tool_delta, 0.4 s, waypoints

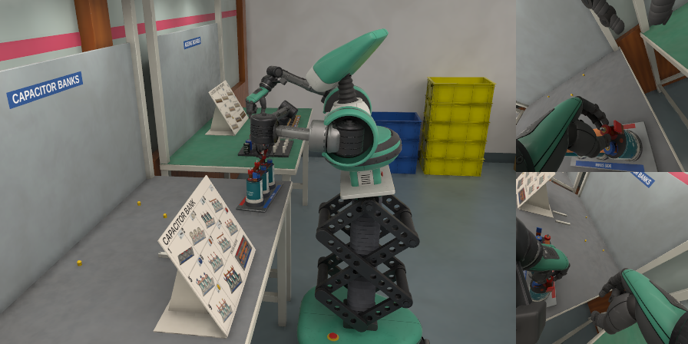R -21 503 1985, -2 100 -1, -86 -2 -50, 17, tips 15 25 124, 15 69 126, 6 44 74, -10 40 66, -21 39 59. L 9 630 1857, 1 100 1, 99 -1 10, 14, tips 15 -34 124, 24 -63 125, 7 -63 125, -10 -40 61, -21 -40 55. Base. Camera 784, -1 36 93, 100 3 0

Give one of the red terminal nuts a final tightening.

R500500500500500500501t500500500i500500500m500500500r500500500l500501500 L500501499499501506486t502483494i498510497m499511495r500499496l500499497 B500500500
